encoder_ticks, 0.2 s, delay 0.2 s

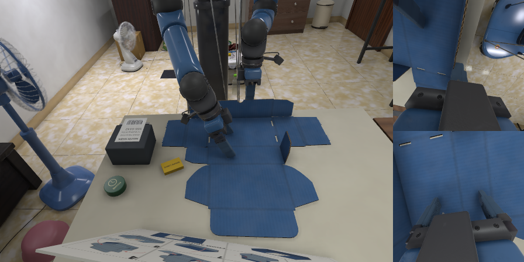R joints -17 36 35 26 -65 -82, 587 36 819, 1 42 -91, 100 -2 0, 94. L joints -16 -3 103 -1 -94 -75, 426 119 867, 11 -1 -99, -99 2 -11, 0. Torso joints 769. Base. Camera 1109 -7 1323, -75 -8 -65, -4 100 -8
1850,2457,2443,2345,1312,1120,94,1863,2015,3221,2034,975,1197,0,769,0,0,2048

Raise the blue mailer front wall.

1847,2460,2413,2346,1344,1107,94,1868,2030,3168,2012,1094,1196,0,768,0,0,2048
